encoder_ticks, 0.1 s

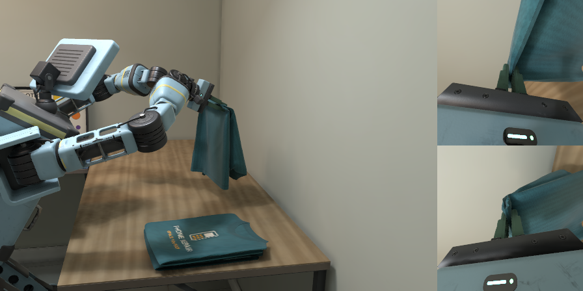R joints 136 20 -77 79 46 -76 -31, 729 -98 1194, 90 0 -43, -43 0 -90, 8. L joints 148 20 -95 79 55 -67 -22, 729 94 1199, 91 0 -41, -41 0 -91, 8. Torso joints 350. Base. Camera 72 -1502 1425, 41 88 -24, 91 -41 3
3598,2276,1172,2947,2567,1184,1695,8,3733,2280,963,2949,2678,1288,1799,8,350,0,0,2048

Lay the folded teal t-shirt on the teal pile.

3598,2276,1172,2947,2566,1182,1697,4,3733,2281,962,2951,2677,1287,1799,7,350,-8,-34,2025
